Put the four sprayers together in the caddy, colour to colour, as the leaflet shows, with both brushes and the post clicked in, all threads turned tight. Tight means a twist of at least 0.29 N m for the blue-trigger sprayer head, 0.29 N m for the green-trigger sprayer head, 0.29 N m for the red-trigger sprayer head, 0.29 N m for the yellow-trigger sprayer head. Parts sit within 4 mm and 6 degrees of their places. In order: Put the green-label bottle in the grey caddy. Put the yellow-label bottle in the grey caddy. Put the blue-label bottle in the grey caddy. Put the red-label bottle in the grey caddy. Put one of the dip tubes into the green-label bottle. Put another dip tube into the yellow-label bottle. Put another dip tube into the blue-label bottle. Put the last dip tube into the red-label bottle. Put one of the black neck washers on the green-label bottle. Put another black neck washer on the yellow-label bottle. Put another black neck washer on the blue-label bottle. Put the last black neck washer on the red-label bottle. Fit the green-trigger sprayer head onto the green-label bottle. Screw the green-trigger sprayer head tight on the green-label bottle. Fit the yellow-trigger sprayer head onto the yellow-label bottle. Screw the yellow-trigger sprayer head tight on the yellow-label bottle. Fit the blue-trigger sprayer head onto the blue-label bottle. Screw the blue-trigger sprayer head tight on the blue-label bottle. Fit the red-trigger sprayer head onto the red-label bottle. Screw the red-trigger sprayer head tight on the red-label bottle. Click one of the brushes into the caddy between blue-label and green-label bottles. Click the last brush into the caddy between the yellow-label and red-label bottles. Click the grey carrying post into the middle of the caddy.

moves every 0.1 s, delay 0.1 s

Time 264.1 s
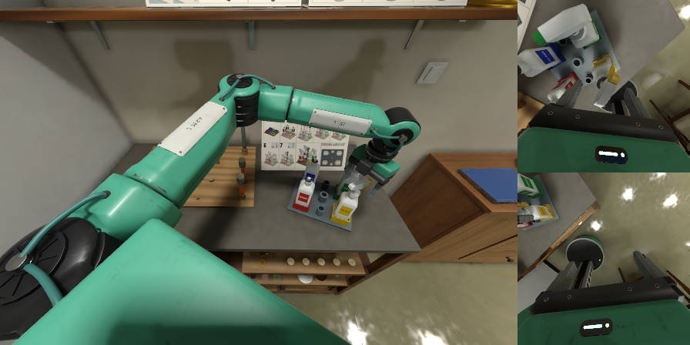C546 R627552271500600500587500451110e628494178 L579610339500600500558500418092e488545354 E529546

L498499499501439499500
L498499500500439499500
L499499500500440500500e503492497
L499499500500440500500
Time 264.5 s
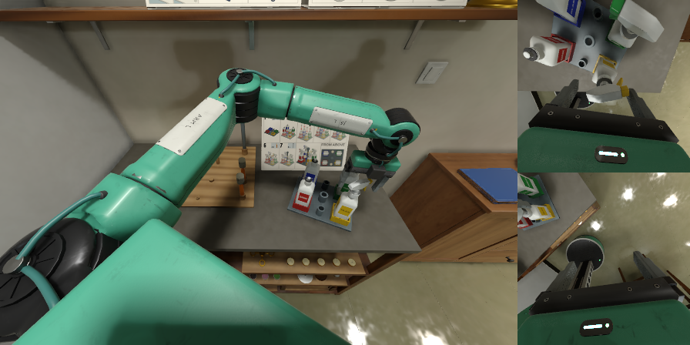C546 R627552271500600500587500451110e628494178 L579610338500600500600500492093e488542354 E529546

L499499499501440500500
L498499499501439499500
L498499499500439499500
L498498500500439499500e502491497
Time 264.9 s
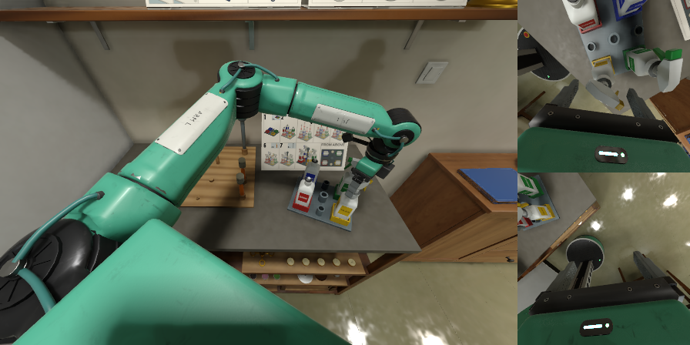C546 R627552271500600500587500451110e628494178 L579610338500600500571500571093e489538353 E529546

L498499500501440500500
L498499499501439500500
L499499499500439499500
L499499499500439499500e504489495
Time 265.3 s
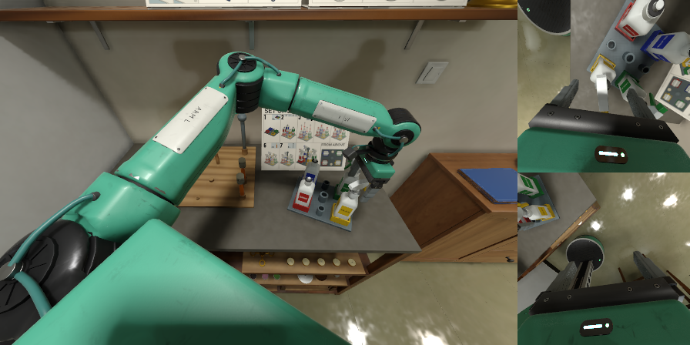C546 R627552271500600500587500451110e628494178 L579610338500600500491500600093e489534351 E529546

L498499500501439500500
L498498500501439500500
L499499499500440500500
L499499499500440500500
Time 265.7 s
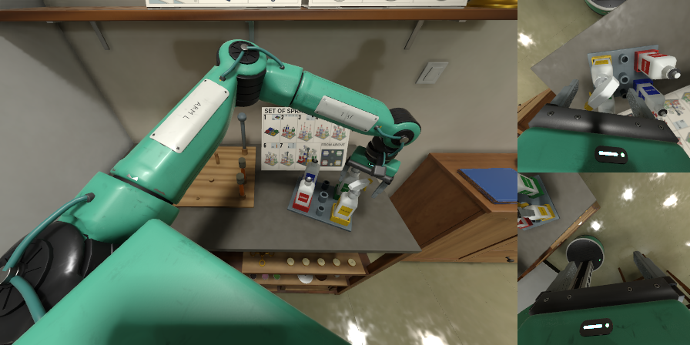C546 R627552271500600500587500451110e628494178 L579610338500600500417500556093e490529349 E529546

L498500500500439500500
L498499500501438500500e505485491
L498499499501439500500
L499498499501440500500
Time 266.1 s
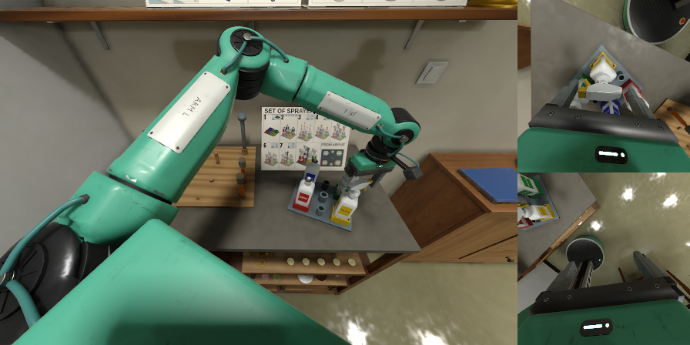C546 R627552271500600500587500451110e628494178 L579610339500600500404500472093e492523347 E529546

L499499499500443499460
L499499500500463499460
L498499500500486500460
L498499500500498500460
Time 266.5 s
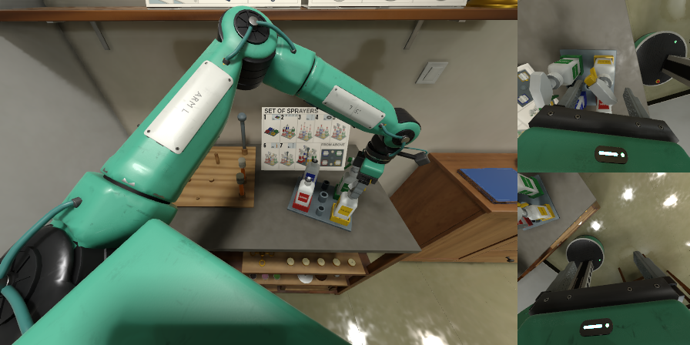C546 R627552271500600500587500451110e628494178 L579610338500600500447500415068e493518343 E529546

L498499500500501500460
L498499500500501500490
L498499499500500500492
L499499499500500500480
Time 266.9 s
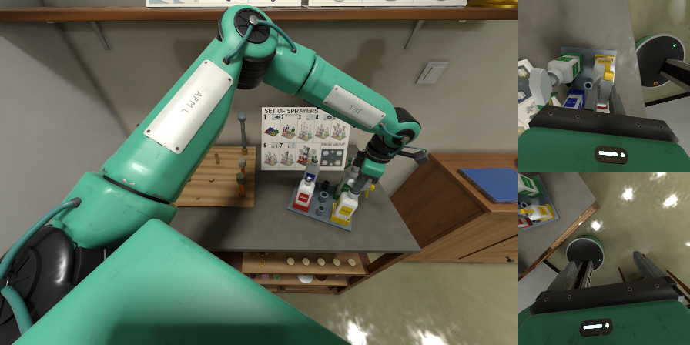C546 R627552271500600500587500451110e628494178 L579610339500600500449500414021e493518343 E529546

hold
hold
hold
hold
L498499500500524500500
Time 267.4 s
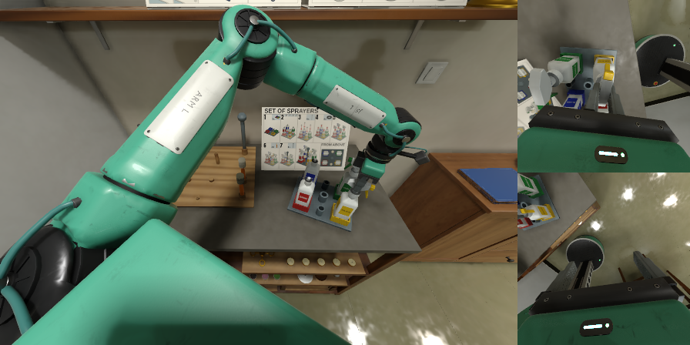C546 R627552271500600500587500451110e628494178 L579610338500600500449500414016e493518343 E529546

L498499500500548500500
L498500500500560500500
L498500499499561500500
L498499499499560500500e498515507
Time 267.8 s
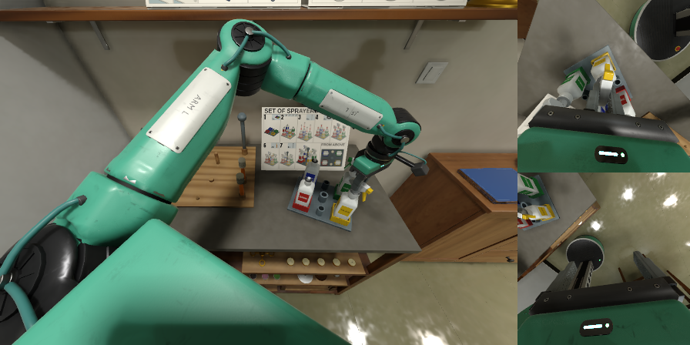C546 R627552271500600500587500451110e628494178 L579610339500600500407500463016e492522346 E529546

L498499499499560501500
L498499498500561501500
L498500499500562501500
L497500500499561501500
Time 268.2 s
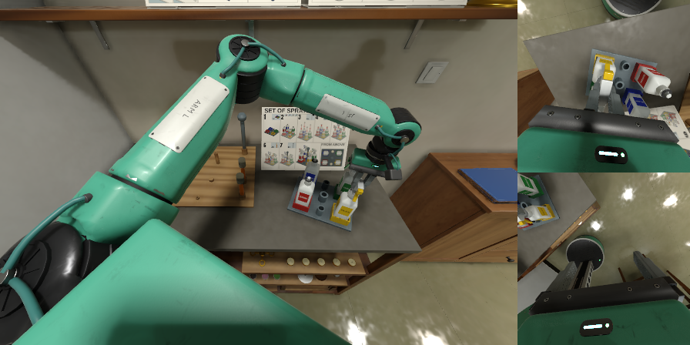C546 R627552271500600500587500451110e628494178 L579609338500600501412500548016e490527349 E529546

L497500500499560501500
L497499500500561501500e501511503
L497499500500561501500
L497500500500560502500
